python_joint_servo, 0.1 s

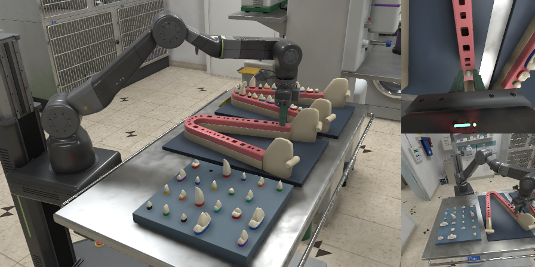R joints -30 62 34 0 84 28, 709 300 940, 0 0 -100, -4 100 0, 22. Torso joints 428. Base. Camera 907 -880 1494, -35 82 -45, 93 37 -5
arm.servo_j([-0.522, 1.086, 0.591, 0.003, 1.465, 0.483])
arm.gripper.move(0.022)
torso.move(0.428)
base.move(0.000, 0.000, 0.000)

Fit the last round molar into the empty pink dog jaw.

arm.servo_j([-0.522, 1.076, 0.581, 0.003, 1.485, 0.483])
